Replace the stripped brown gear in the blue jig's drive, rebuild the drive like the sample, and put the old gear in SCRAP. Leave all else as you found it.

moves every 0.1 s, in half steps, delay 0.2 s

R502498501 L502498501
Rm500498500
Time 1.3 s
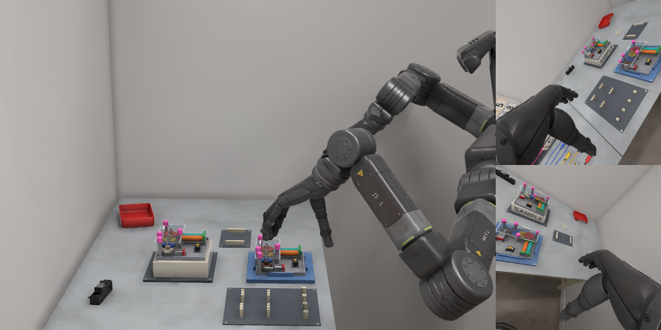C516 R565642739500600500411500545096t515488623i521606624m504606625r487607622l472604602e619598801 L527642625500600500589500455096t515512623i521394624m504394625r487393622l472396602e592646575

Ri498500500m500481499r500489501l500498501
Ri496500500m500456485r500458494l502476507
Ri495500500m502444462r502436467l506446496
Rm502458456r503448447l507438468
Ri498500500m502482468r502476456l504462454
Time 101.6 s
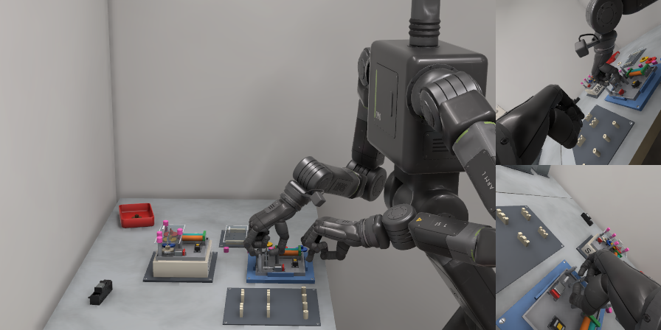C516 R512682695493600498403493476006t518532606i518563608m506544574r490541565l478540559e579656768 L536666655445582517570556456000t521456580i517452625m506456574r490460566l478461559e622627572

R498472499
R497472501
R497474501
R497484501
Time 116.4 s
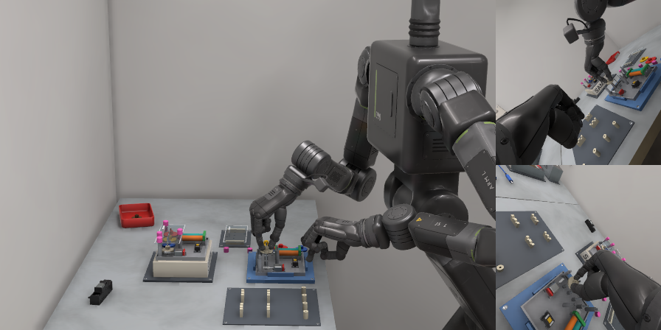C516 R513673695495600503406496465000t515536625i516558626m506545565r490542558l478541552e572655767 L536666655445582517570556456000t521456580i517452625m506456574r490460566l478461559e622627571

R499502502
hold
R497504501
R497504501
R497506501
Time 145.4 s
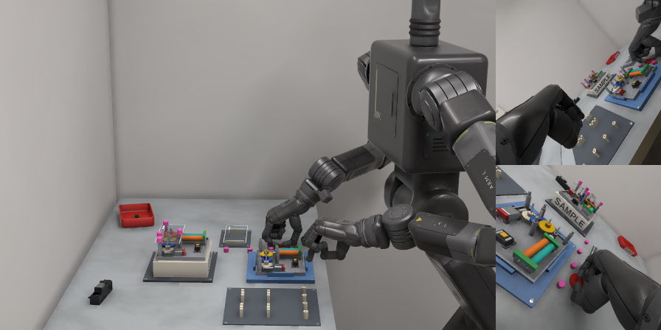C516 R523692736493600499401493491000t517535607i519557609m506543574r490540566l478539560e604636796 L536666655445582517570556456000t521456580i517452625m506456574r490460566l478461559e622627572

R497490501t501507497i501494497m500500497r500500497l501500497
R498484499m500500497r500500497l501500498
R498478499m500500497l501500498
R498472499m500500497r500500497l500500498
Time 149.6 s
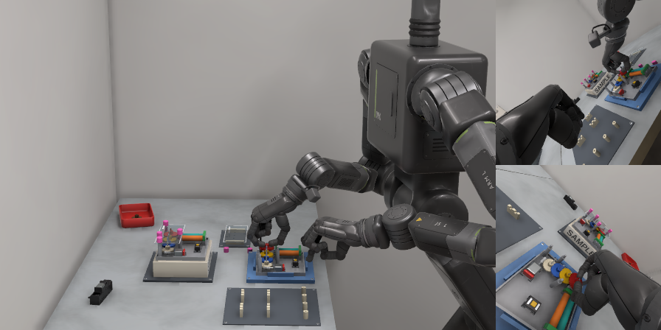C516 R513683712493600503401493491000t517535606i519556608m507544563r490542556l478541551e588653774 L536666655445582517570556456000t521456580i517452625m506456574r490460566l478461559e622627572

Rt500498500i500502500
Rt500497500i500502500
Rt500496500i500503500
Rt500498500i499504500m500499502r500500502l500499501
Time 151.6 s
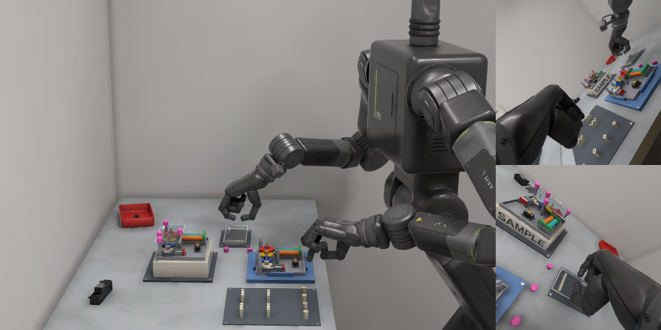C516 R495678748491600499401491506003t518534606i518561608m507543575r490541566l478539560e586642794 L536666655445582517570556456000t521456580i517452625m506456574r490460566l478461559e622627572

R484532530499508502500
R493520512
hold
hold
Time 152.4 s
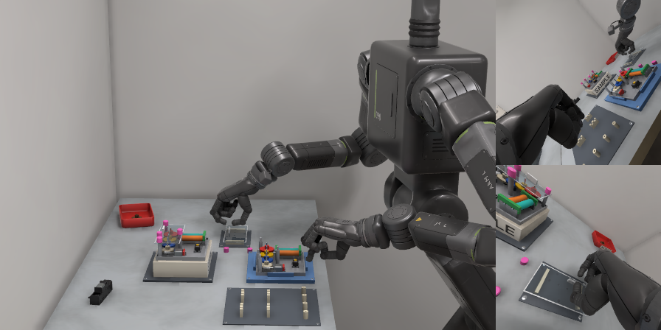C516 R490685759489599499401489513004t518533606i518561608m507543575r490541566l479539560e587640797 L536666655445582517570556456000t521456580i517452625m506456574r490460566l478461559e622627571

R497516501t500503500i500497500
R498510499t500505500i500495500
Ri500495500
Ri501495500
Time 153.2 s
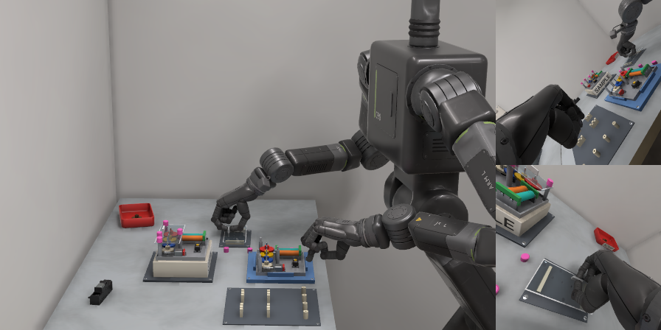C516 R490689759490599499401490514000t518538607i519554609m507543575r490541566l479539560e587641795 L536666655445582517570556456000t521456580i517452625m506456574r490460566l478461559e622627571

R500492500t503518486i504483486
R498482499t503520486i504482486m500500497r500500497
R498476499t503522485i504480485m500500497r500500497l501501498
R498480499m500500497l501501498
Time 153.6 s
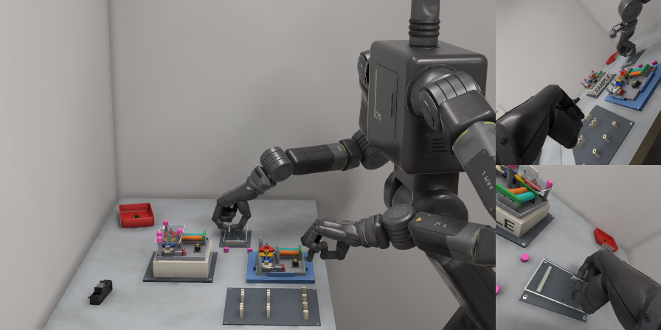C516 R490688759490599499401490513000t518538606i519553607m507543572r490540564l479539557e588641795 L536666655445582517570556456000t521456580i517452625m506456574r490460566l478461559e622627571

Rm500500497r500500497l501501498
Rm500500497r500500497l500500498
hold
Rm500500497r500501497l500500498
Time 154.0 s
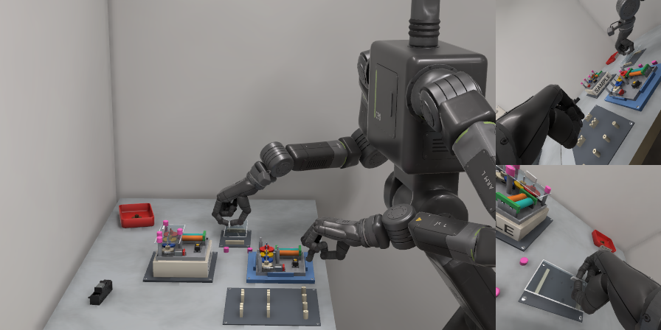C516 R490685759490599499401490514000t518538606i519553608m507543569r490540561l479540555e587640796 L536666655445582517570556456000t521456580i517452625m506456574r490460566l478461559e622627571

R500490496
R503474486m500500497l500501498
R512460461
R525456432m500501498r500501499
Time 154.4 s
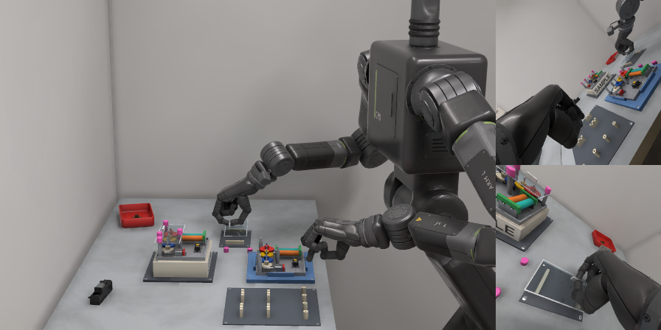C516 R490684758490599499401490514000t518538606i519553608m507543565r490541557l478541553e587640796 L536666655445582517570556456000t521456580i517452625m506456574r490460566l478461559e622627571

R534462405
R538472393500500500500
R541482388e496542430
R540488390e496540426
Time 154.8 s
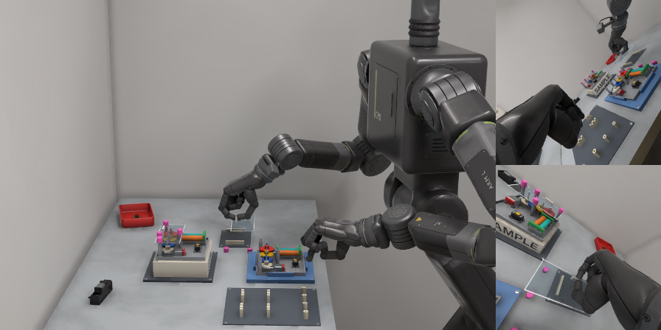C516 R496677744489599499401490514000t518538606i519553608m507544563r490542557l478541552e586644791 L536666655445582517570556456000t521456580i517452625m506456574r490460566l478461559e622627571

R539492392e501538421
R541498393e505536417
R536502406499500502500e507528427
R526508425e509520444
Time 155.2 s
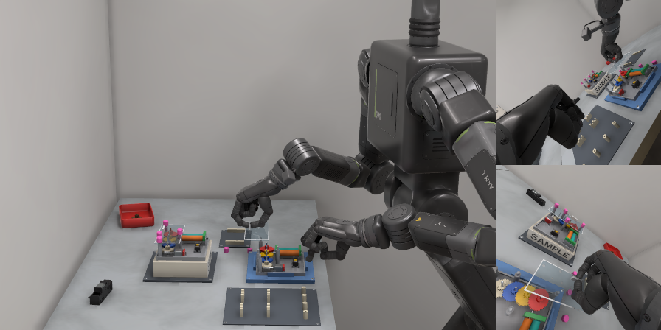C516 R504674722489599499402489514000t518538606i519553608m507544563r490542556l478541552e585653776 L536666655445582517570556456000t521456580i517452625m506456574r490460566l478461559e622627572

R515510454498498499500
R506510480
R499510497
R499506502
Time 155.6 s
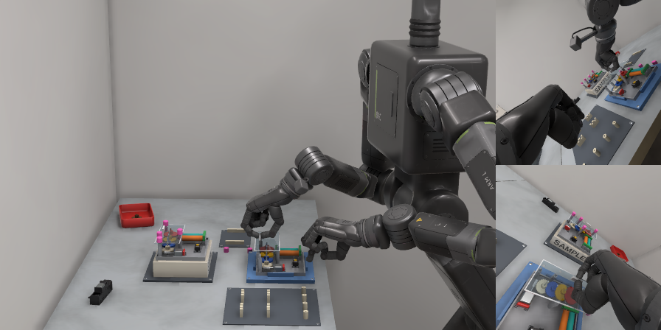C516 R509676709489599499402489513000t518538606i519553608m507544563r490542556l478541552e587657764 L536666655445582517570556456000t521456580i517452625m506456574r490460566l478461559e622627571

hold
hold
hold
hold
hold
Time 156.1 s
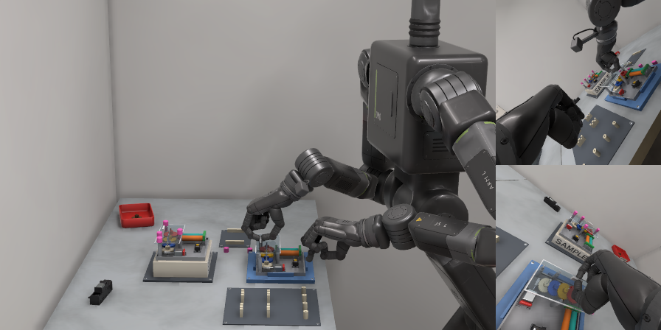C516 R510677708489599499401489513000t518538606i519553608m507544563r490542556l478541552e587657764 L536666655445582517570556456000t521456580i517452625m506456574r490460566l478461559e622627571

hold
R496500503
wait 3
R499500502
R499502502
R499504502
R497506501
R497508501
R497508501
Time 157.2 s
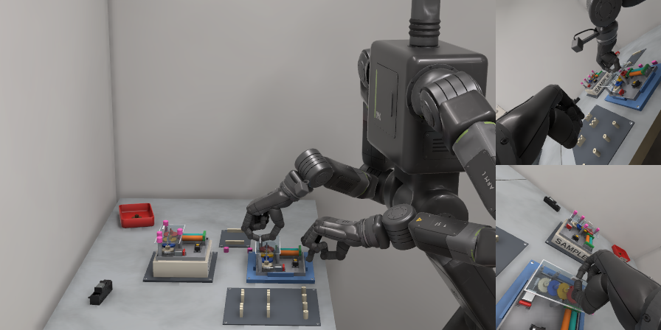C516 R509677709489599498401489513000t518538606i519553608m507544563r490542556l478541552e587657764 L536666655445582517570556456000t521456580i517452625m506456574r490460566l478461559e622627571

R499508502
R499508502
R499506502t502512493i502489493
R497504501t499500500i500499500
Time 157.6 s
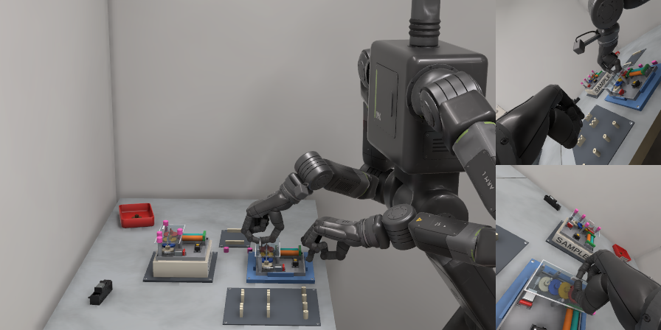C516 R509679709489599499401489513000t518538606i519553608m507544563r490542556l478541552e588657764 L536666655445582517570556456000t521456580i517452625m506456574r490460566l478461559e622627571

R497502501t500499500i500501500
R497502501t500498500i500502500
Rt500498500i500503500
Rt500497500i500503500
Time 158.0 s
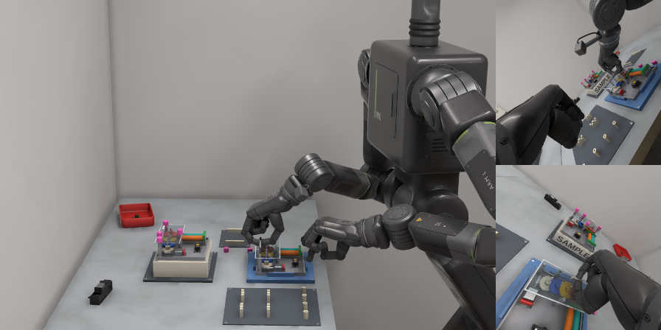C516 R509680709489599499401489513000t517537607i519553609m507544563r490542556l478541552e588657764 L536666655445582517570556456000t521456580i517452625m506456574r490460566l478461559e622627571

Rt500495500i499506500m500499504r500498502l500499502
Ri499505499m500499506r500498506l501497503
Rm499501507r500499506l501498505
Rm499500506r500500504l500500504 L498498504
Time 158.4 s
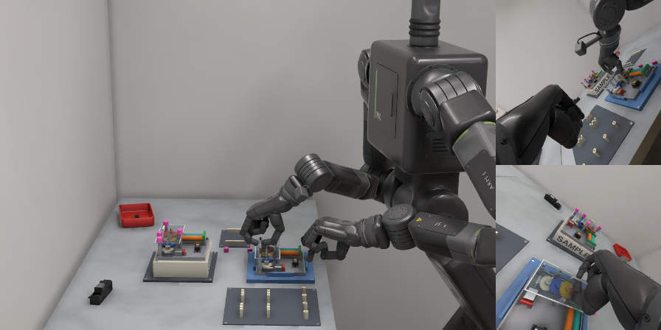C516 R509680709489599498401489513001t517534606i519557609m507544563r490542557l478541552e588657764 L536666655445582517570556456000t521456580i517452625m506456574r490460566l478461559e622627571

R499494502m500500505r500500502l500500503 L496498516
R499488502m500500502r500500502 L492496532
R497480501t500501500m500500502r500500502l500500502 L492494557
R495476502t500499500i499503500m500500502r500500502l501500502 L494494580
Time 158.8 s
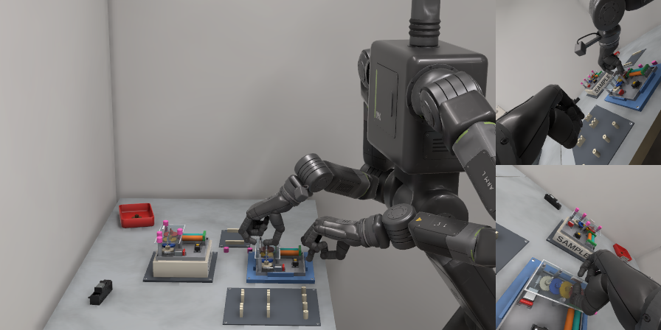C516 R509680709489599498401489513006t517532606i518561608m506544571r490540563l478539557e588657764 L536666655445582517570556456000t521456580i517452625m506456574r490460566l478461559e622628572

R477480522500496500500r500500502 L493500598
R458488546501492498500i500502500 L492510605e478576593
R436504570503486499500 L485526601
R423518581504480497500 L480542593
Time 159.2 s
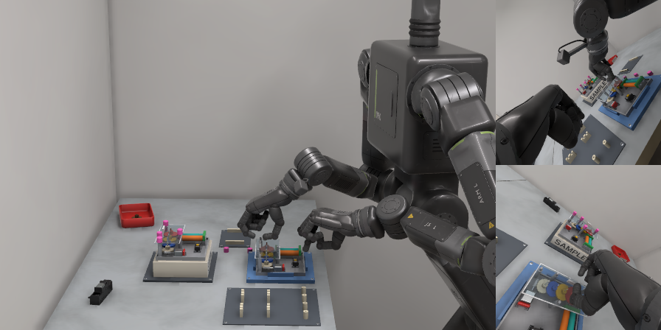C516 R508676710489599498401489512007t517531606i518563608m506543574r490540565l479539559e586657764 L535665670445582517570556457000t521456580i517452625m506456574r490460566l478461559e619640584

R423538581502478496500 L474556575
R433550571502478496500e468462574 L471560555
R454556548502482496500e481470553 L473552533
R476550524501486498500 L481536519
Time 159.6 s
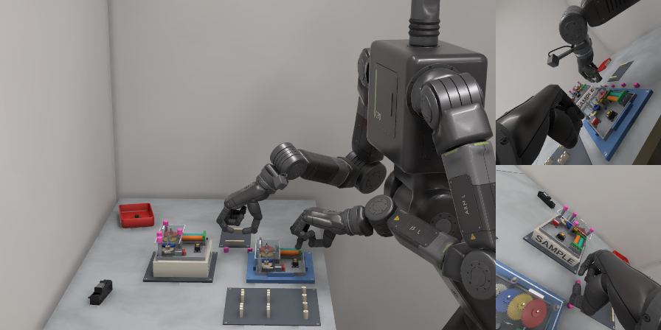C516 R495679725491600499400491500008t517531606i518564608m506543574r490540566l479539559e579652778 L531673689445582517570556456000t521456580i517452625m506456574r490460566l478461559e616652602

R493532505500492500500 L490518506
L496508500
hold
R499500497
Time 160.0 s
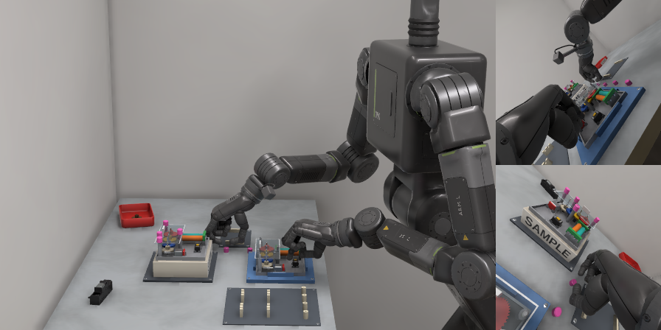C516 R489689732493600499401493490008t517531606i518564608m506543574r490540566l479539559e576647786 L527681694445582517570556456000t521456580i517452625m506456574r490460566l478461559e614654608

hold
hold
hold
R498498495
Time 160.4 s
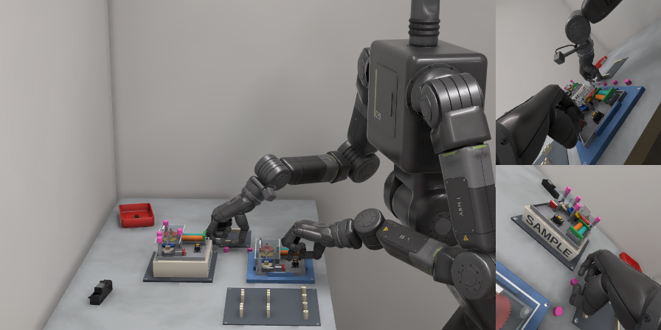C516 R489689731492600499401492490008t517531606i518564608m506543574r490540566l479539559e577647786 L527681694445582517570556456000t521456580i517452625m506456574r490460566l478461559e614654609

hold
hold
hold
R498510499
R498518499
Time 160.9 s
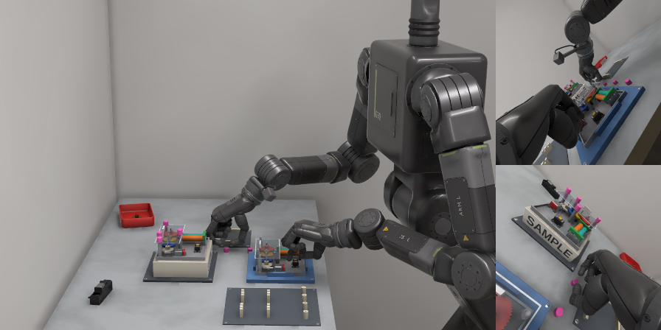C516 R489689731492600499401492490008t517531606i518564608m506543574r490540566l479539559e576648785 L527681694445582517570556456000t521456580i517452625m506456574r490460566l478461559e614654608

R499520497501500498500
R499514497t500503500i500497500
R498508499t500505500i500495500
Ri500495500
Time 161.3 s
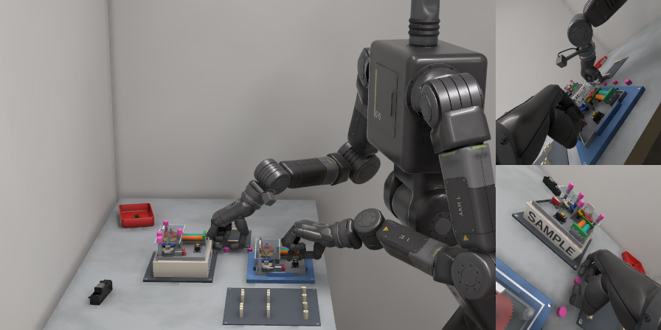C516 R489692731493600499401493490008t517531606i518564608m506543574r490540566l479539559e577648785 L527681694445582517570556456000t521456580i517452625m506456574r490460566l478461559e614654608

R498502499i500495500
Rt500497500i500499500
Rt501506496i502492495m500500498r500500499l500500499
Rt502514491i503485490m500500497r500500497l500500497
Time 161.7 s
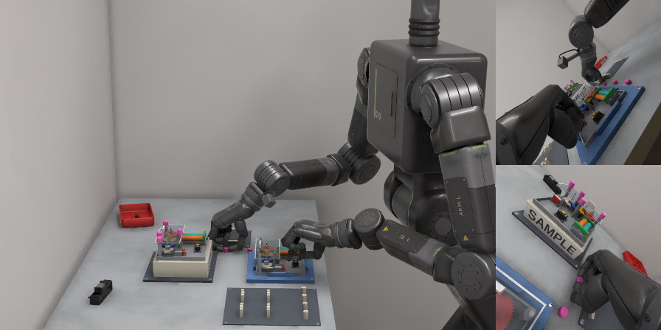C516 R489693731493600499401493490002t517535607i518559609m506543574r490540566l479539559e577648784 L527681694445582517570556456000t521456580i517452625m506456574r490460566l478461559e614654608

R498494499t503521487i504481487m500500497
R500488500m500500497r500500497
R498476499t502521487i503480486m500500497r500500497l501501497
R498468499m500500497
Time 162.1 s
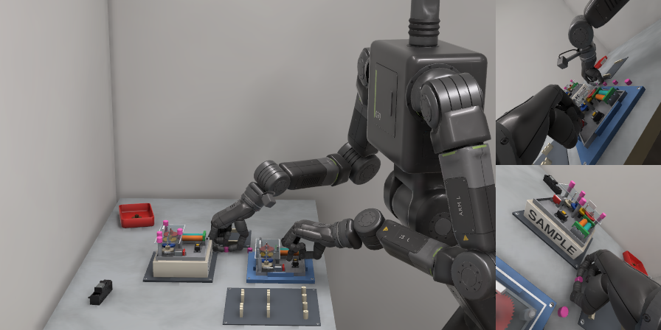C516 R489693731493600499401493490001t518535606i519558607m506543571r490540563l479539557e577648784 L527681694445582517570556456000t521456580i517452625m506456574r490460566l478461559e614654608

R498474499i504479486m500500497r500500497
Rm500500497r500500497l500500498
hold
Rm500500497r500501498l500500498
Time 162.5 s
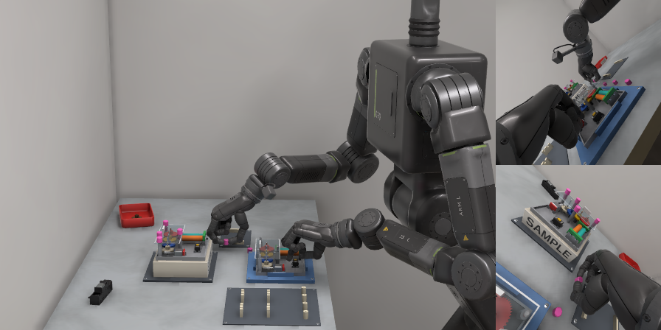C516 R489688731493600499401493490000t518535606i519558608m506544567r491540560l479540554e576648785 L527681694445582517570556456000t521456580i517452625m506456574r490460566l478461559e614654608

hold
R500490496 L496502500
R500474491500498500500m500501498r499501499l500501499 L492510503
R510456473 L491516504
R522446450 L495516502
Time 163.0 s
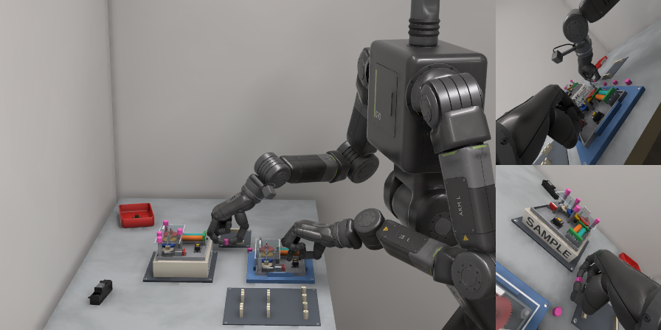C516 R489687731493600500401493490000t518535606i519558608m506544564r491541558l479540552e576647785 L527681694445582517570556456000t521456580i517452625m506456574r490460566l478461559e614654609

R535448426500498500500i505479485r500501499l500501499 L496512498
R542458411 L499510497
R545472402e490530434
R547482398501498498500 L498502499
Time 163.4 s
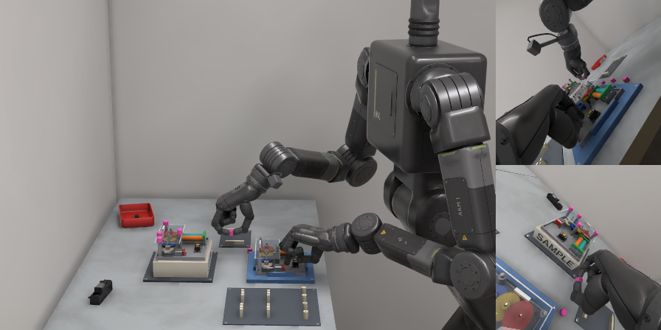C516 R493678723493600499401493488001t518535606i518558608m506545563r490542557l478541551e574650781 L526684695445582517570556456000t521456580i517452625m506456574r490460566l478461559e614655610

R546492400
R546500404
R539508417500498500500
R530516439500496500500
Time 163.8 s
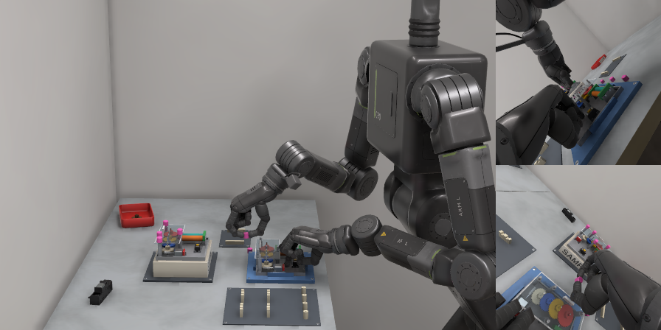C516 R502674703493600499401493487001t518535606i518558608m506545563r490542556l478542551e573656766 L526685694445582517570556456000t521456580i517452625m506456574r490460566l478461559e614655610

R517518464
R506516485
R500508496498500499500
hold
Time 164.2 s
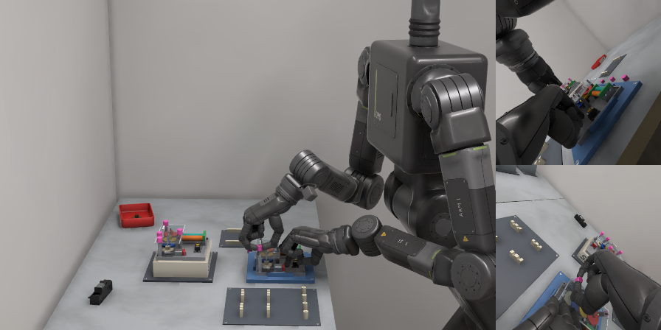C516 R509676690493600500401493486001t518535606i518558608m506545563r490542556l478542551e576658757 L526685694445582517570556456000t521456580i517452625m506456574r490460566l478461559e614655610

R497502501
hold
R497500501
hold
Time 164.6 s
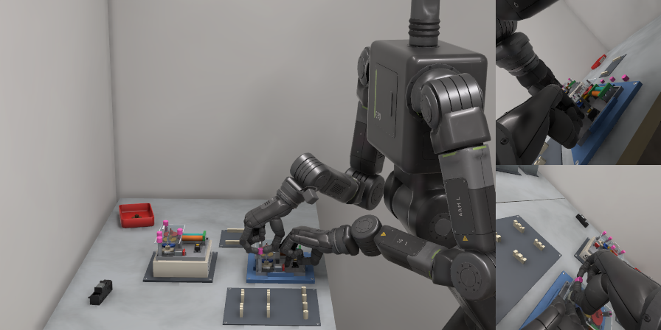C516 R509678689493600499401493486001t518535606i518558608m506545563r490542556l478542551e576658757 L526685694445582517570556456000t521456580i517452625m506456574r490460566l478461559e614655610

hold
hold
R499498502
hold
hold
R497500501
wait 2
R497502501
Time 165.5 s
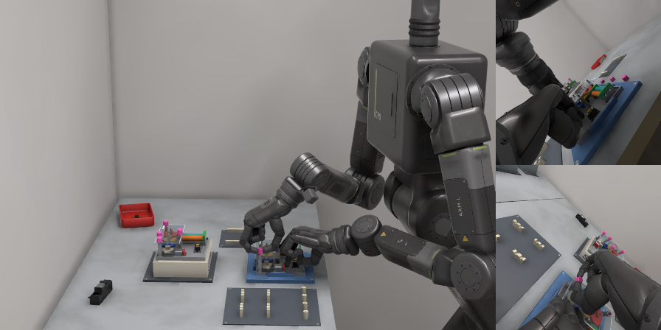C516 R509678690493600499401493486001t518535606i518558608m506545563r490542556l478542551e576658757 L526685694445582517570556456000t521456580i517452625m506456574r490460566l478461559e614655610

R497504501
R498506499
R498506499
R498508499
R498510499
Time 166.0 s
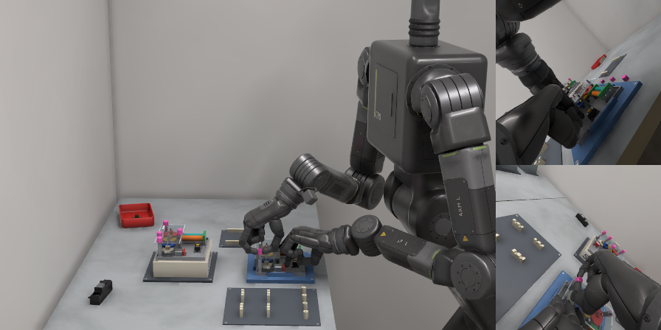C516 R509678690493600499401493486001t518535606i518558608m506545563r490542556l478542551e576658757 L526685694445582517570556456000t521456580i517452625m506456574r490460566l478461559e614655610

R497512501
R497510501
R497512501
R497516501
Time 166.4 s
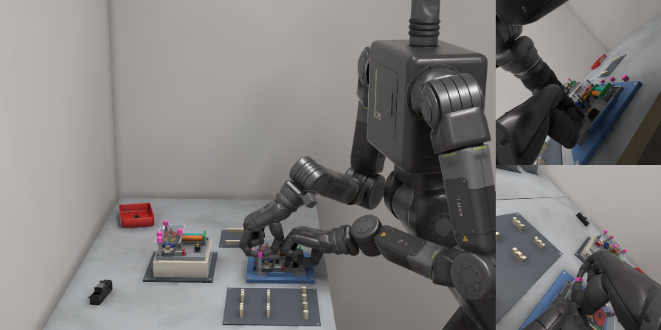C516 R509680690493600499401493486001t518535606i518558608m506545563r490542556l478542551e577658757 L526685694445582517570556456000t521456580i517452625m506456574r490460566l478461559e614655610

hold
hold
R498500499
hold
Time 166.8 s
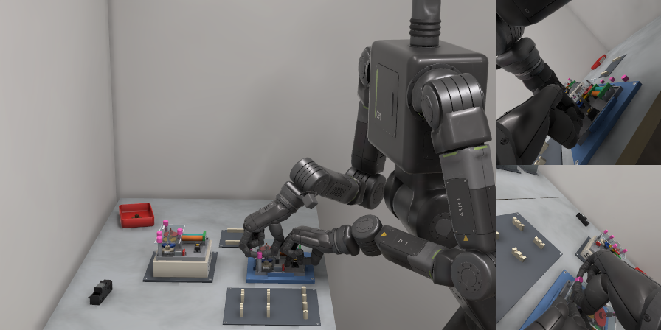C516 R509680690492600498401492486001t518535606i518558608m506545563r490542556l478542551e577658757 L526685694445582517570556456000t521456580i517452625m506456574r490460566l478461559e614655610

R498500499500500500500
hold
hold
hold
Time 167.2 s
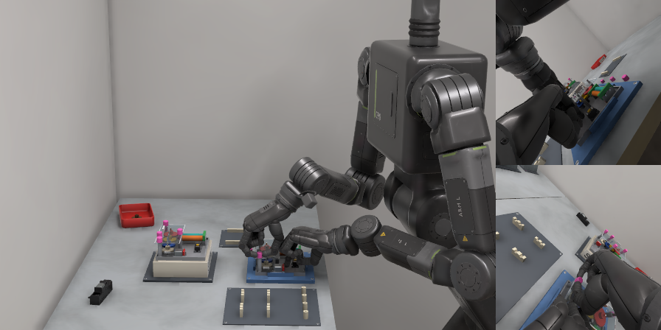C516 R509680690493600499401493486001t518535606i518557608m506545563r490542556l478542551e577658757 L526685694445582517570556456000t521456580i517452625m506456574r490460566l478461559e614655610

R499502502 L498510499
R499500502 L498520499
R499498502 L497522501
R500496500 L497520501i500502500
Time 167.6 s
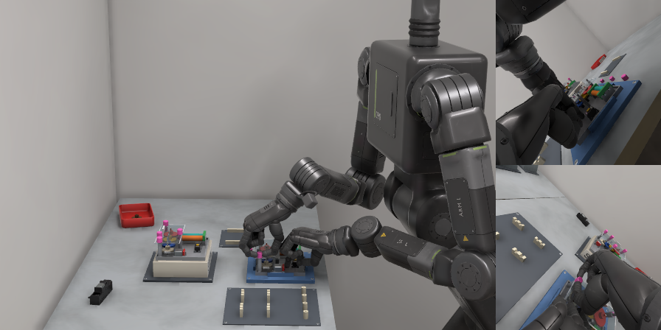C516 R509680690493600499401492486001t518535606i518557608m506545563r490542556l478542551e577658757 L526686694445582517570556456000t521456580i517452625m506456574r490460566l478461559e614655610

hold
R498496499
Ri505479483r500501500
L498518499
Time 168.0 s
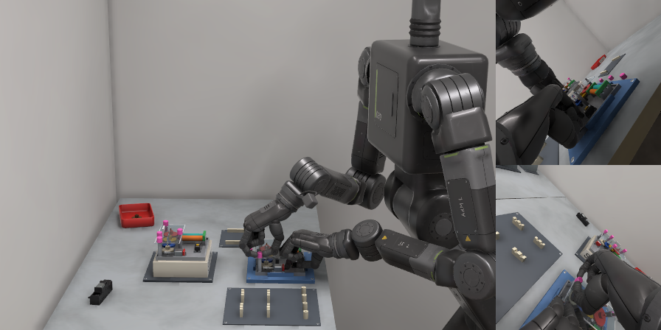C516 R509680690493600499401493486001t518535607i518558609m506545563r490542556l478542551e577658757 L526687695444581518570557457000t521456580i517451625m506456574r490460566l478461559e615655611

hold
Rt501511494i502488493
R498500499t499500500i500499500r500499500
Rt500499500i500501500 L497512501
R499502502t500498500i500502500 L497504501
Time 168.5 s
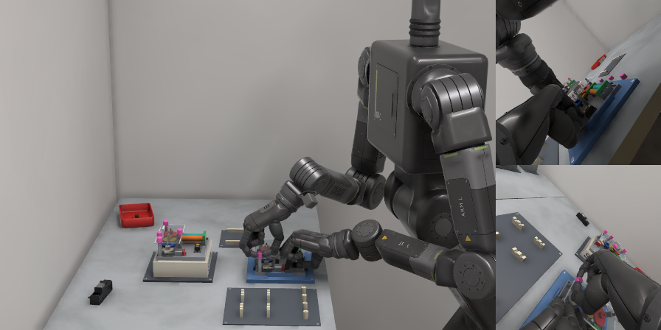C516 R509680690493600499401493486001t517535607i518558609m506545563r490543556l478542551e577658757 L526687694444581518570557457000t521456580i517451625m506456574r490460566l478461559e615655611

R499498502501500498500t501497500i500502500 L497496501
R497492501t501497501i500503500 L497490501i501503499
R497484501t500496500i499505499m500499504r500499503l501498502 L498488499
R497478501t500498500m500498507r500499504l500498505 L498490499
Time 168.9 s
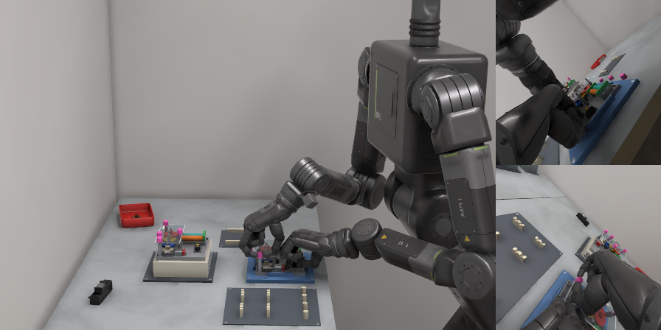C516 R509680690493600499401493486004t517533607i518560609m506545563r490542556l478542551e577658757 L526687695445582518570556456000t521456580i517452625m506456574r490460566l478461559e615655611

R505470512i500502499m500499509r500497505l500499504 Li500499500
R516464533500502500500r500499506l500499503
R530468559500504500500m500501504l500500502
R541480581500504500500m500501503r500501503
